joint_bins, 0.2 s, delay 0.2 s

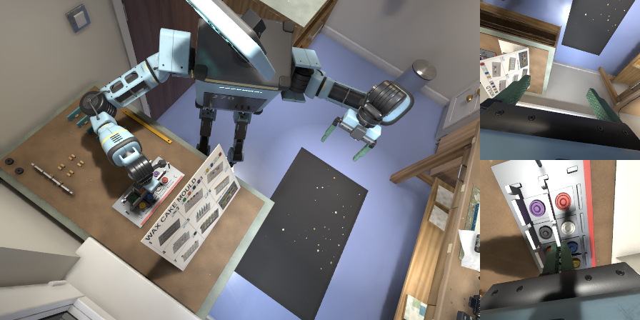R joints 75 57 -58 107 -109 96 -104, 468 -328 902, 2 -1 -100, 54 84 0, 6. L joints 126 62 -54 108 -72 116 -156, 402 325 1279, 29 -17 -94, 51 86 0, 110. Torso joints 454. Base. Camera 782 -131 1974, -40 16 -90, -1 98 18

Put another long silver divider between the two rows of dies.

129 128 128 127 129 129 127 0 128 128 128 128 128 128 128 255 128 128 128 128
